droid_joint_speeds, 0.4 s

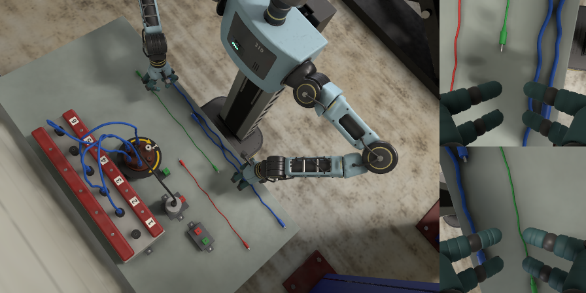R joints 53 71 -80 134 66 -67 76, 331 -178 81, 6 22 -97, 98 -22 1, 20, tips 19 -18 109, 19 18 109, -19 18 109, -19 -18 109. L joints 28 100 -68 136 71 -37 49, 306 285 66, 20 -29 -94, -98 -14 -16, 20, tips 19 18 109, 19 -18 109, -19 -18 109, -19 18 109. Torso joints 758. Base. Camera 721 334 1263, -33 -14 -93, -76 63 17

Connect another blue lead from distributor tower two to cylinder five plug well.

[-0.17, -0.14, -0.28, 0.20, -0.55, -0.36, 0.06, 0.82, 0.000, 0.000, 0.000, 0.000, 0.000, 0.000, 0.000, 0.000, 0.000, 0.000, 0.000, 0.000, -0.14, -0.39, 0.08, 0.16, -0.54, -0.92, 0.40, 0.81, 0.000, 0.000, 0.000, 0.000, 0.000, 0.000, 0.000, 0.000, 0.000, 0.000, 0.000, 0.000, 0.000, 0.000, 0.000, 0.000]
